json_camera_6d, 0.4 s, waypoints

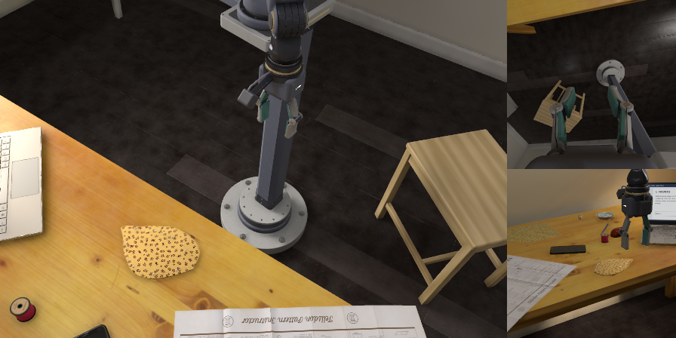R 47 -93 875, -4 64 77, -78 -50 38, 56. Camera 827, 6 -63 -77
{"arm": {"position": [0.047, -0.093, 0.875], "rotation": [-0.627, 0.585, -0.514, -0.778, -0.502, 0.378], "gripper": 0.056}}

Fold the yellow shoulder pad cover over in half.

{"arm": {"position": [-0.037, -0.050, 0.870], "rotation": [-0.601, 0.599, -0.529, -0.799, -0.470, 0.375], "gripper": 0.031}}
